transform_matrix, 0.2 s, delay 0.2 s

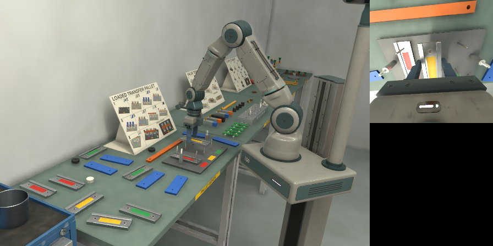R 291 -369 85, 0 -1 -100, -77 -64 0, 52. Base. Camera 944 1000 691, -38 -86 -33, -92 39 7
matrix: 0.638 -0.770 0.000 0.291 -0.770 -0.638 -0.006 -0.369 0.004 0.004 -1.000 0.085; gripper: 0.052
base: 0.000 0.000 0.000

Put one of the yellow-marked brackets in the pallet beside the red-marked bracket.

matrix: 0.638 -0.770 0.000 0.291 -0.770 -0.638 -0.005 -0.368 0.004 0.003 -1.000 0.075; gripper: 0.041
base: 0.000 0.000 -0.001
